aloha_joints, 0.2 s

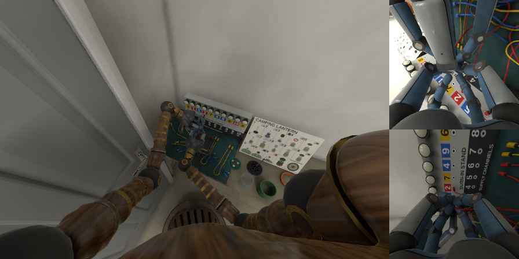R joints -10 -10 -23 98 -89 -65 -46, 629 -155 171, 85 -52 -8, 32 63 -70, 4, tips 0 -13 179, 9 0 173, 0 11 178, -11 0 173. L joints -18 27 1 79 47 -95 -48, 665 -160 185, -12 -73 -67, -33 67 -67, 22, tips 0 21 179, 16 -1 177, 0 -20 179, -20 0 179. Torso joints 510. Base. Head -10 54. Camera 107 -14 945, 57 -11 -81, -18 -98 0
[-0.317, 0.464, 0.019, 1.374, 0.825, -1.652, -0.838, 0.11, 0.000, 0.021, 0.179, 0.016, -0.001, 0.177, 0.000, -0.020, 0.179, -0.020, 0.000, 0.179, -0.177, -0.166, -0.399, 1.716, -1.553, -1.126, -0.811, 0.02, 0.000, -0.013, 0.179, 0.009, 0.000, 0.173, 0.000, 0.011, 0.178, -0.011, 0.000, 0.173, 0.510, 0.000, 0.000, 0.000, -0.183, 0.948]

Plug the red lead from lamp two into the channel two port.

[-0.315, 0.462, 0.019, 1.381, 0.826, -1.660, -0.836, 0.12, 0.000, 0.023, 0.180, 0.027, 0.002, 0.181, 0.000, -0.020, 0.179, -0.021, 0.000, 0.179, -0.176, -0.164, -0.397, 1.716, -1.552, -1.122, -0.813, 0.00, 0.000, 0.009, 0.164, -0.009, 0.000, 0.161, 0.000, -0.019, 0.156, 0.008, 0.000, 0.160, 0.510, 0.000, 0.000, 0.000, -0.182, 0.947]
